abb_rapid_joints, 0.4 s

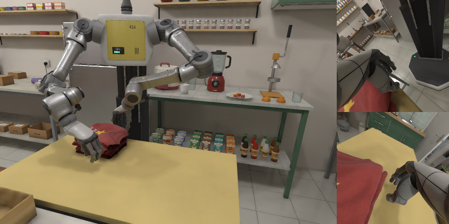R joints 33 24 -37 85 59 -65 -20, 636 -79 49, -13 7 -99, 49 87 0, 37, tips 14 24 134, 25 77 135, 6 77 135, -11 78 131. L joints 59 36 -94 118 81 -46 -48, 353 3 49, 0 0 -100, 69 73 0, 38, tips 14 -24 134, 25 -78 135, 7 -78 136, -11 -78 131. Torso joints 849. Base. Camera 1389 186 472, -95 5 -31, 4 100 2
T_ROB_R: MoveAbsJ [33.4,23.7,-36.8,85.2,58.7,-65.0,-20.4], vmax, fine, tool0;
T_ROB_R: g_MoveTo 36.9;
T_ROB_R: Set_thumb [14.2,24.1,134.1];
T_ROB_R: Set_index [24.8,77.1,135.1];
T_ROB_R: Set_middle [6.2,77.4,135.1];
T_ROB_R: Set_ring [-11.4,78.4,131.2];
T_ROB_L: MoveAbsJ [58.6,36.4,-94.1,118.1,81.3,-45.8,-47.5], vmax, fine, tool0;
T_ROB_L: g_MoveTo 38.0;
T_ROB_L: Set_thumb [14.1,-23.6,134.1];
T_ROB_L: Set_index [25.1,-77.7,135.1];
T_ROB_L: Set_middle [6.7,-78.1,135.6];
T_ROB_L: Set_ring [-11.3,-78.2,131.2];
Set_torso [849.2];
Set_base [0.0,0.0,0.0];

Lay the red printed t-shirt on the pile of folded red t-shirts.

T_ROB_R: MoveAbsJ [32.6,23.6,-37.1,86.1,57.9,-64.7,-19.9], vmax, fine, tool0;
T_ROB_R: g_MoveTo 37.2;
T_ROB_R: Set_thumb [14.0,23.9,134.2];
T_ROB_R: Set_index [24.8,77.2,135.1];
T_ROB_R: Set_middle [6.2,77.5,135.1];
T_ROB_R: Set_ring [-11.4,77.9,131.1];
T_ROB_L: MoveAbsJ [58.8,35.8,-93.8,116.4,82.8,-45.9,-49.1], vmax, fine, tool0;
T_ROB_L: Set_thumb [14.5,-23.6,134.1];
T_ROB_L: Set_index [25.3,-77.3,135.2];
T_ROB_L: Set_middle [6.6,-78.3,135.6];
